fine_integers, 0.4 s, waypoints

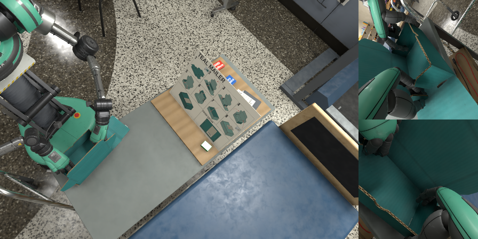R 473 -161 40, -4 -17 -99, 100 -4 -3, 75, tips 16 3 124, 24 92 126, 5 94 125, -11 40 67, -21 39 60. L 548 17 21, 38 -3 -93, 3 100 -2, 0, tips 15 -39 124, 25 -50 125, 8 -52 124, -10 -42 56, -22 -42 51. Base. Camera 910 -120 1141, -11 37 -92, 84 53 12
47338,-16130,3972,21856,21143,-2190,7497,1630,321,12432,2414,9213,12564,462,9422,12527,-1093,4047,6652,-2129,3861,5989,54794,1737,2138,417,27558,-326,0,1467,-3889,12368,2517,-5004,12547,762,-5167,12418,-1025,-4220,5587,-2187,-4213,5074,0,0,0

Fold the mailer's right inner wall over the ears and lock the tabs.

47410,-16393,2411,22272,21218,-1927,7635,1528,175,12433,2365,9149,12564,118,9458,12531,-991,3935,6535,-2080,3866,5999,54857,2288,900,487,27668,-64,50,1864,-6584,11077,1920,-3554,11864,517,-4012,11821,-1001,-4199,5612,-2145,-4215,5054,-2,-3,-2
